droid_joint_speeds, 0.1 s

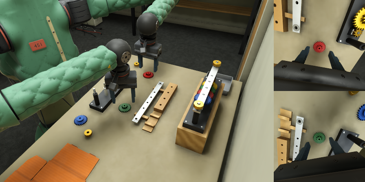R joints 95 27 -89 114 94 -91 -49, 640 42 52, 0 0 -100, -70 -71 0, 64. L joints 101 64 -95 132 96 -90 -6, 565 268 50, 0 0 -100, -96 -27 0, 64. Torso joints 465. Camera 1105 -322 606, -55 52 -66, 71 70 -5

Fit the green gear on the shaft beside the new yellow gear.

[-0.03, 0.00, -0.02, 0.00, -0.04, 0.02, 0.00, 0.41, 0.00, 0.00, 0.00, 0.00, 0.00, 0.00, 0.00, 0.41, -0.001]
